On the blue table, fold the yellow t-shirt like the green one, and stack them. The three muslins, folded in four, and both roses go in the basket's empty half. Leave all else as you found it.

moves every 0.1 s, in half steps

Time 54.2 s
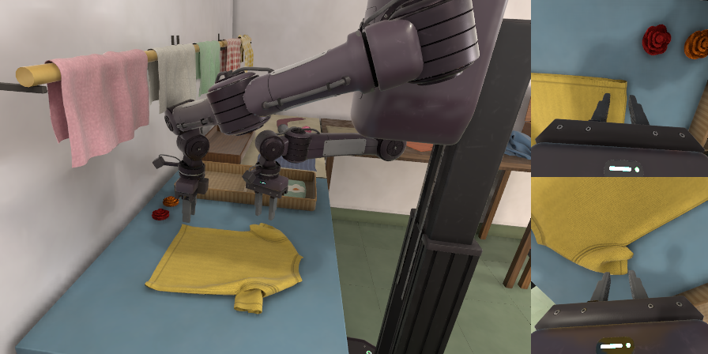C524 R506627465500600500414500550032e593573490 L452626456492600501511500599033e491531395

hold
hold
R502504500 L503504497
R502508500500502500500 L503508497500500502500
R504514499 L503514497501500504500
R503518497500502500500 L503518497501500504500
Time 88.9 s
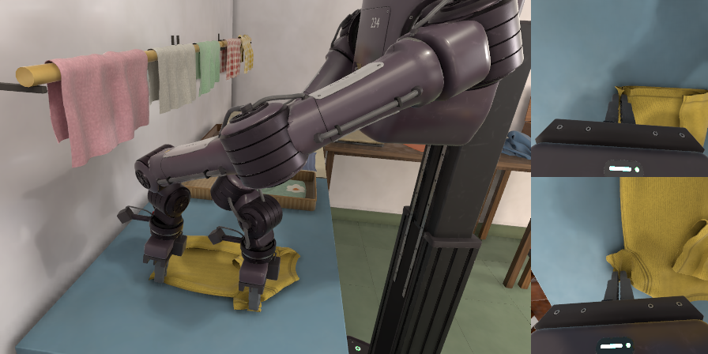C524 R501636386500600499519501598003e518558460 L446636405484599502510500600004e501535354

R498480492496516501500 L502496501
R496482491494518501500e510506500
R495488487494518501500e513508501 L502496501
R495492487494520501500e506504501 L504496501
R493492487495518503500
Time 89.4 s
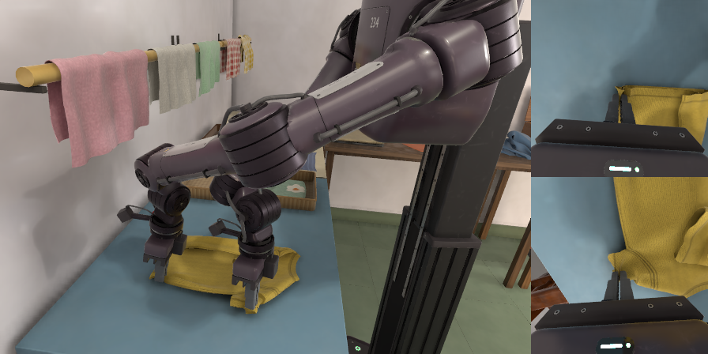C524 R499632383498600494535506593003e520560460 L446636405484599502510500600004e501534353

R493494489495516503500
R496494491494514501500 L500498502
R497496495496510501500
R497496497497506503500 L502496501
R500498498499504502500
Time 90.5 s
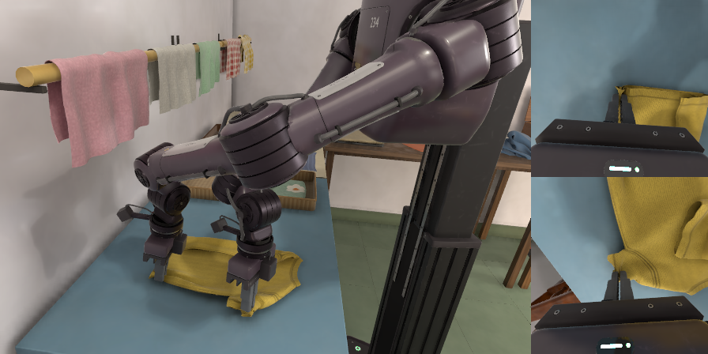C524 R497631380495599491546511588003e521560461 L446635405485599502510500600004e502535353

L502500501e521536501
Le521538503
Le524538505
Le525536508
L502498501e525534510
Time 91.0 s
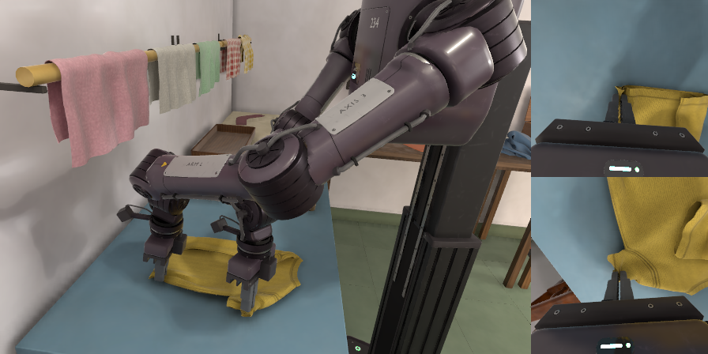C524 R497631380495599491546511588003e521561461 L446635405485599502510500600004e508545353

Le525534510
Le526534512
Le526532514
Le527530516
Le527528518
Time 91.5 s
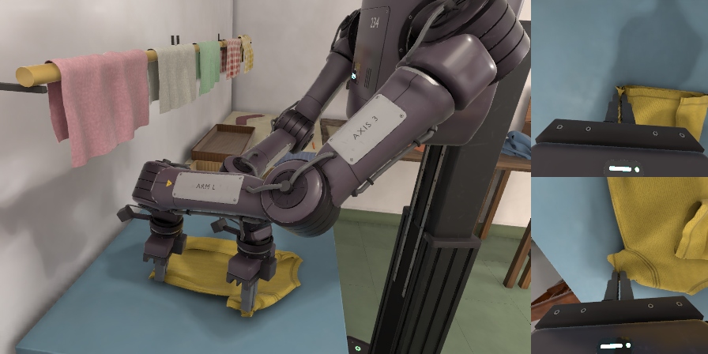C524 R497631380495599491546511588003e521561461 L446635405485599502510500600004e516555355

Le525526519
R503494505498498500500 L502496501495500503500
R505490511497494503500e507510519 L502492501491502504500
R504484517495490505500e515518529 L501486504487504505500
R505482521494488508500e519520537 L501482506483506504500
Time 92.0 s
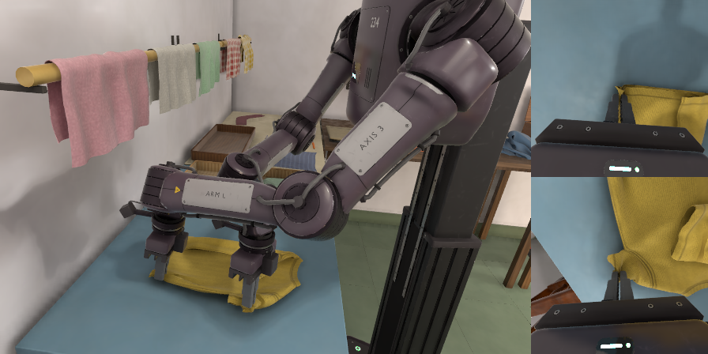C524 R498629382493599488541514590003e523563465 L446634405482598496511506599004e520558358

R506484525494488508500e520520540 L501482506483506504500
R507488527494488508500e522520542 L501484506485502506500
R507490529493490506500e524520541 L503488505485500506500
R507490529493490506500e524518541 L504488507485500506500
R507492529493490506500e522514542 L504490507487502505500
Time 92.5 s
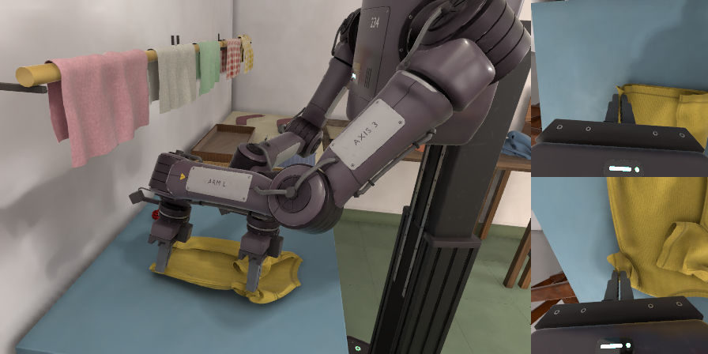C524 R499626390489597481530522593003e530569476 L446630406477596482513521597004e518557361

R507494529495490505500 L504492507486502503500
R507496529495492505500 L504492507486500503500
R507498529493492504500 L502492508487500505500
R509498529493490504500 L501494506487500505500
R507498529495490505500 L504494507489500505500
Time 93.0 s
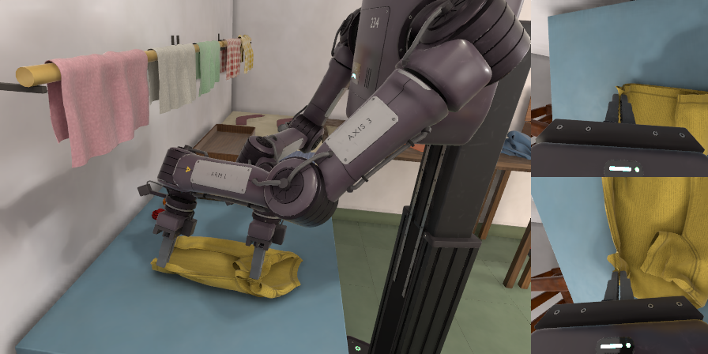C524 R500625398486596474521528594003e532569490 L446629408474592471513534593004e517557366

R507500529495492505500 L504496509488502503500
R509502529493492504500 L504500507486502503500
R507502529493490504500 L503500505487500505500
R507500529493490504500 L504498507487500505500
R507502527493490504500 L504498507486502503500
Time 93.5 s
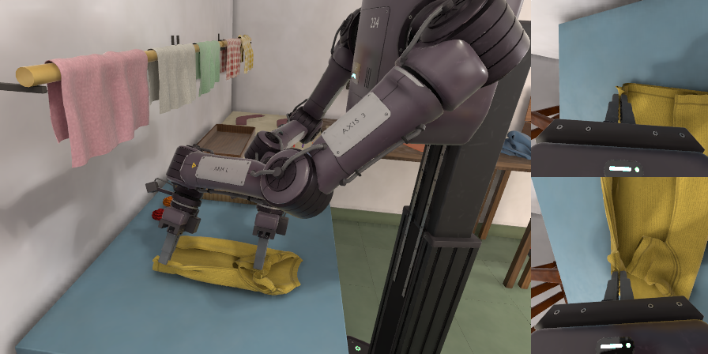C524 R502625406485593467511534593003e533566504 L447629410470587460512545589004e515555370

R507504527493490504500 L504502507484502504500
R507504527493490504500 L503504505485502506500
R509506527491490504500 L501502506485502506500
R506508525491490504500e505476546 L503504503485502506500
R506508525491488504500 L505506503485502506500
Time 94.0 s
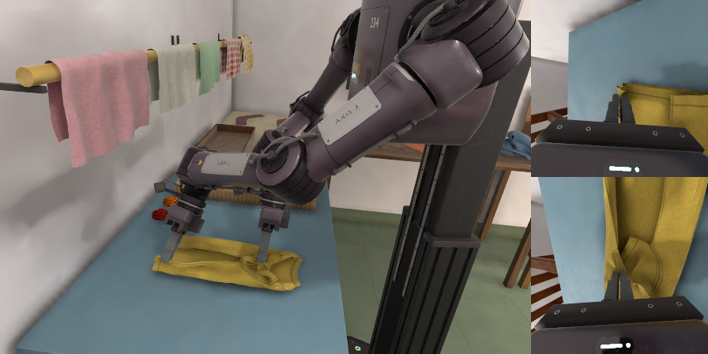C524 R503627413485590459501542591003e536561517 L447630412466579449511558581004e513553378

R506506523493488504500 L502506500484502504500
R506506517493490504500 L502504500486502503500
R505504511494494501500 L502502500491502504500
R504502507496496501500 L502500500495500503500
L501500498496500501500
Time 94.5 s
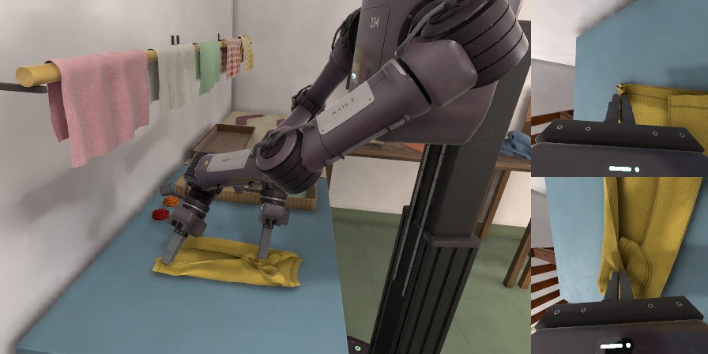C524 R504628418487587452493547588003e538557524 L447631413462571441510566574003e513551384

R504500499
L503498497
hold
hold
hold
R501500498 L503498497
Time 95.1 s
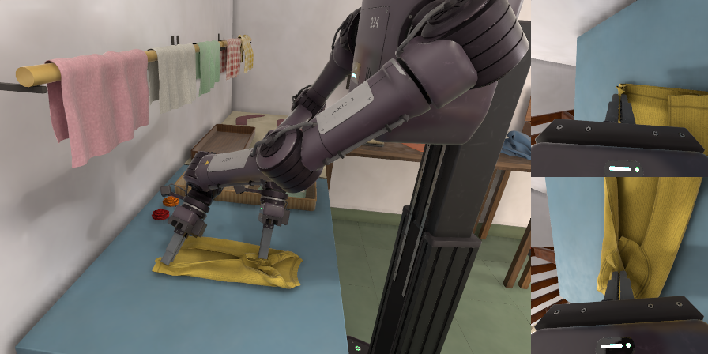C524 R504628418487587452493547588003e538557524 L447632413462571440510567573003e513551384

R503500495 L505500495
hold
hold
hold
R502500500500500500510 L502498500500500500510
R502500500500500500504 L502496500500500500504
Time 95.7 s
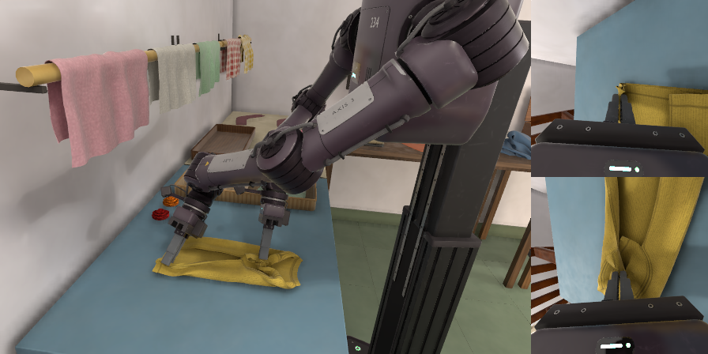C524 R504628418487587452493547588003e538557524 L447632412462571440510567573003e513551384

R502498500500500500510 L501496498500500500509
L503496497502500500500
R501498498502500501519 L503496497506500501507
R501498498509500502500 L503496497510500500500
R501498496512500499512 L503496497516500498522
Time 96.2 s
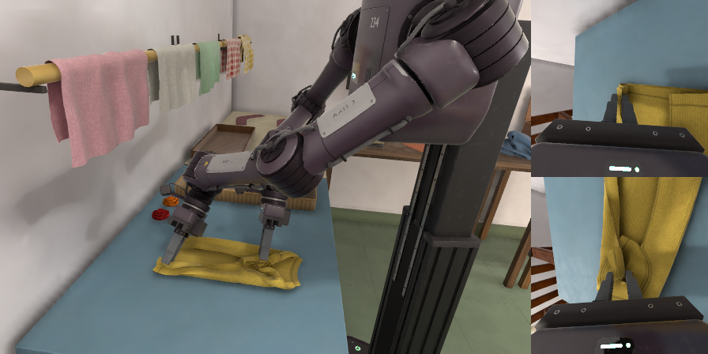C524 R504628418486588455493545589022e538558523 L448631413463574443510564576015e513552381

R499498496512498499500 L501494496520500497500
R495498495514498499506 L501494496521500495505
R492498494516500498500 L501496496521498495500
R492498492517498496506 L501496496523498494506
R489498490517498496500 L501494496526500496500
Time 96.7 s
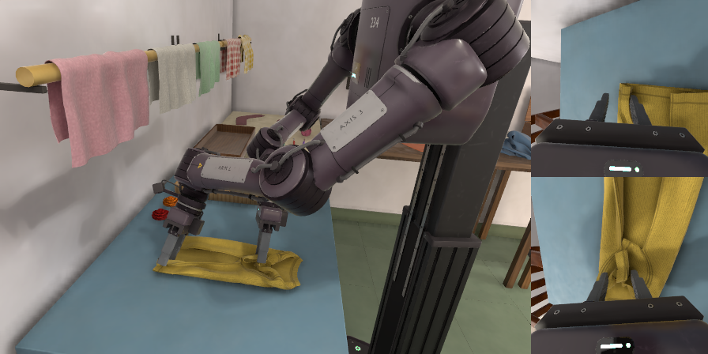C524 R503628417489594467492532594041e532561514 L447630412467585460512546588038e515555370

R489500490517498496506 L502494493526500496505
R492498492517498496500 L503494495525498494500
R492498492517500496504 L501496498523498494504
R492500494517500496500 L501500498523500494500
R497502495517498494500e464494445 L501502498526500496503e504500474
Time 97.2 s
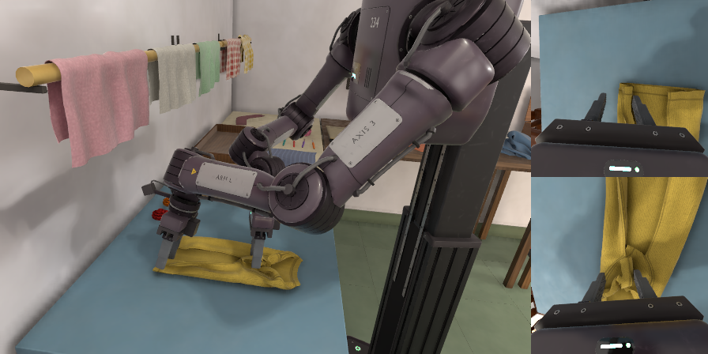C524 R500628414493598483492517598051e525564499 L447629411471594481513524596047e519558361

R501504494517498494500e448478449 L501506498526500496500
R502506493519498493503e431458453 L502506500525500494503
R501504496519500493500e418440452 L502508501525500494500
R500504502517500496500e430440457 L503506503522500497500
R502502510514500497500e454456470 L505504511518500498500
